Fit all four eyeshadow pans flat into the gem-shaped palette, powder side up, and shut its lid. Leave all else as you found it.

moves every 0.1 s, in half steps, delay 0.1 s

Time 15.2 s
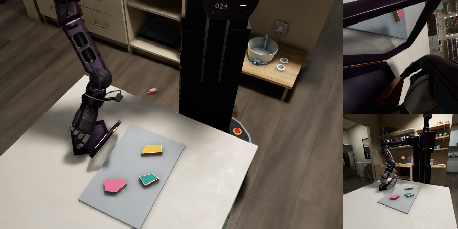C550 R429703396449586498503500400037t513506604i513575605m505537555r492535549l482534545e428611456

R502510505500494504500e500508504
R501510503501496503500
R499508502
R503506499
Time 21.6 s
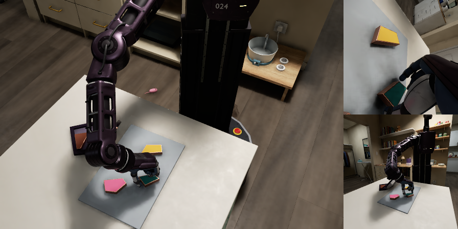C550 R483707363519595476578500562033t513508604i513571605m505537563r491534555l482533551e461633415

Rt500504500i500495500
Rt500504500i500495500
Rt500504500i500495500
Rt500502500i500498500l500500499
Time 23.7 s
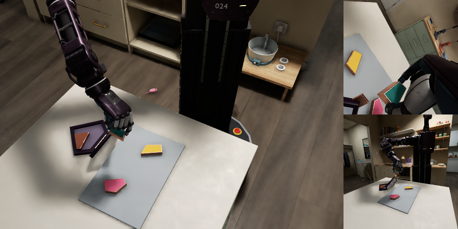C550 R463671381487595472591500459024t513514604i513564605m505537556r492534549l482534545e427606460

R458506530500552500500
R457516527500552500500
R460524526500552500500
R462534522500550500500
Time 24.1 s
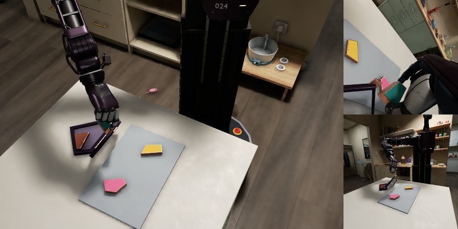C550 R453672387478595478571500430024t513514604i513564605m505537556r492534549l482534545e426603469

R462544520500552500500
R463554519500552500500
R467562516500552500500
R470568513499552502500
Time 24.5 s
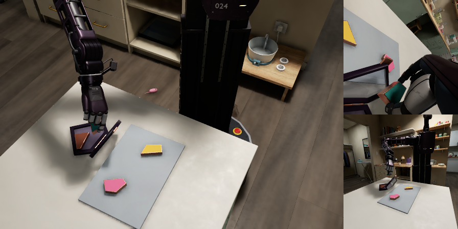C550 R445681392472595487542500409024t513514604i513564605m505537556r492534549l482534545e426604471

R472568509499550502500
R474566508499544502500
R480558506500538500500
R487548505500530500500
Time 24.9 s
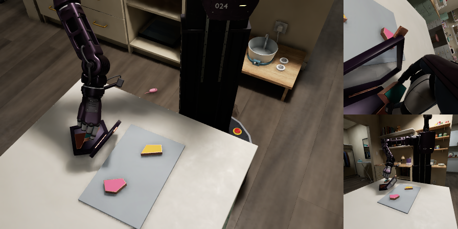C550 R438694395469595497510500400024t513514604i513564605m505537556r492534549l482534545e426608464

R491532505500522500500
R497514503
hold
hold
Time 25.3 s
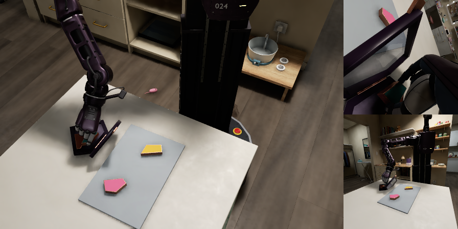C550 R436702396469595502494500400024t513514604i513564605m505537556r492534549l482534545e427611459

hold
R500502500t501507499i500493499m500500499r500501499
R500506500499500502500
R502510501
R502512501
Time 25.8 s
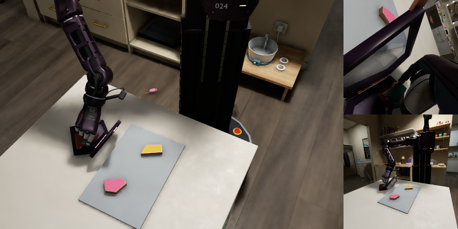C550 R436702396468595502494500400024t513514604i512564605m505537555r492535549l482534545e427612459

R499510502
R497508501
R499508502
R500510500
